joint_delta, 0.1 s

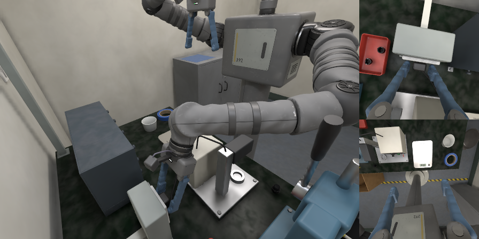R joints 121 34 -78 119 -97 126 -134, 327 -94 439, 0 0 -100, 3 -100 0, 124. L joints 77 24 -85 73 -142 84 23, 713 126 101, 37 -3 -93, -8 -100 0, 54. Camera 842 383 553, -52 -66 -54, -75 65 -7

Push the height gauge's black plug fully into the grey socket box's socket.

L502506498513495504506506
